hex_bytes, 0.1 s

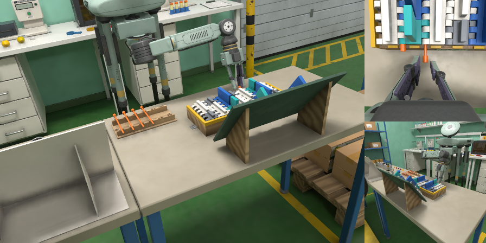R 186 560 1228, 14 94 -31, -92 1 -40, 24. Base. Camera 1462, -5 51 86, 99 10 0

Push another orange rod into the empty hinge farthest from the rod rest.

7C38217E9800800800CD6800800800
